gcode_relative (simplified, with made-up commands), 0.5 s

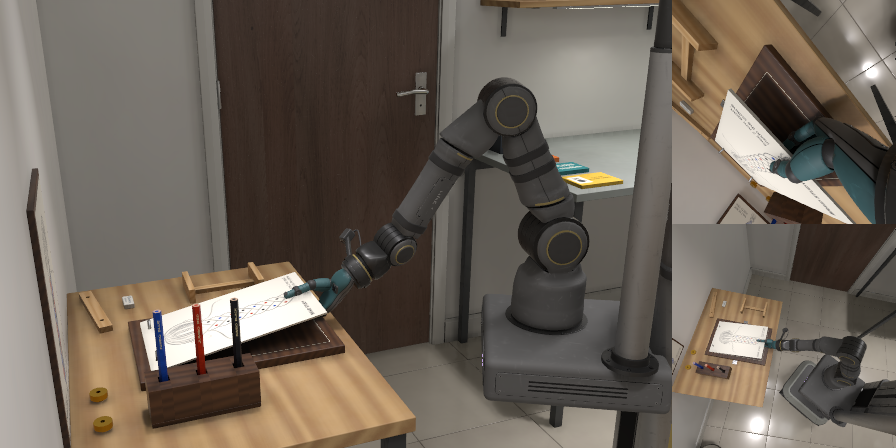R 523 137 63, 86 50 13, 12 5 -99, 0, tips 13 33 104, 18 45 104, 4 45 105. Base. Camera 227 1307 613, 17 -93 -32, -99 -17 -1

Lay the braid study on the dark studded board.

G91 G1 X-1.9 Y-0.8 Z0.7 A-3.2 B7.0 C-0.6 S8.6
M100 (thumb) -0.6 -14.0 3.0
M100 (index) 0.3 9.6 1.4
M100 (middle) -0.1 7.9 0.8
